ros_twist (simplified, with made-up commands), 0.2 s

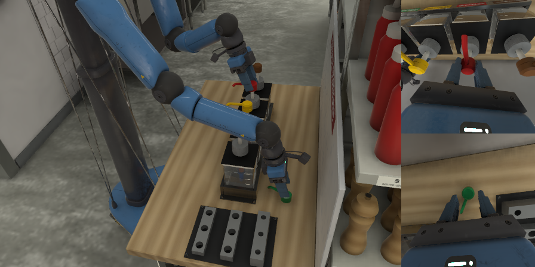R 639 -305 60, 27 1 -96, 4 -100 0, 46. L 490 -22 249, 36 -10 -93, 25 97 0, 33. Base. Camera 656 -1042 920, -26 71 -65, 96 26 -10

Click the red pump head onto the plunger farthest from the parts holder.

right_twist: {linear: {x: 0.000, y: 0.000, z: 0.000}, angular: {x: 0.00, y: 0.00, z: 0.00}}
right_gripper: {position: 0.046}
left_twist: {linear: {x: 0.000, y: -0.003, z: 0.000}, angular: {x: -0.01, y: 0.01, z: 0.00}}
left_gripper: {position: 0.019}
cmd_vel: {linear: {x: 0.000, y: 0.000}, angular: {z: 0.00}}
